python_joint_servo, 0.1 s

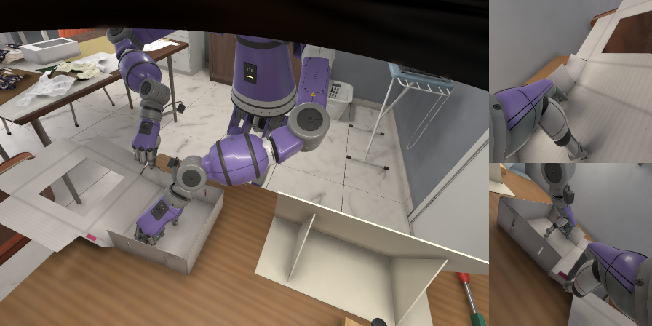R joints 69 51 -87 118 17 -52 59, 436 -104 71, 11 0 -99, 89 45 10, 0, tips 15 37 124, 17 51 125, 6 43 72, -10 40 64. L joints 73 25 -82 70 39 -41 49, 582 58 12, -3 -10 -99, -97 23 0, 69, tips 14 10 122, 15 -104 124, 6 -43 74, -10 -40 66. Torso joints 493. Base. Camera 797 402 607, -67 -34 -66, -52 85 10
right.servo_j([1.200, 0.898, -1.514, 2.064, 0.302, -0.907, 1.030])
right.gripper.move(0.000)
right.move_thumb(0.015, 0.037, 0.124)
right.move_index(0.017, 0.051, 0.125)
right.move_middle(0.006, 0.043, 0.072)
right.move_ring(-0.010, 0.040, 0.064)
left.servo_j([1.273, 0.434, -1.433, 1.220, 0.686, -0.714, 0.856])
left.gripper.move(0.069)
left.move_thumb(0.014, 0.010, 0.122)
left.move_index(0.015, -0.104, 0.124)
left.move_middle(0.006, -0.043, 0.074)
left.move_ring(-0.010, -0.040, 0.066)
torso.move(0.493)
base.move(0.000, 0.000, 0.000)

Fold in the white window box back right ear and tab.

right.servo_j([1.229, 0.853, -1.535, 2.088, 0.298, -0.994, 0.977])
right.move_thumb(0.016, 0.046, 0.121)
right.move_index(0.018, 0.041, 0.122)
right.move_middle(0.006, 0.043, 0.069)
right.move_ring(-0.010, 0.040, 0.062)
left.servo_j([1.246, 0.434, -1.431, 1.214, 0.632, -0.688, 0.892])
left.gripper.move(0.066)
left.move_thumb(0.019, 0.008, 0.122)
left.move_index(0.015, -0.107, 0.123)
left.move_middle(0.006, -0.043, 0.073)
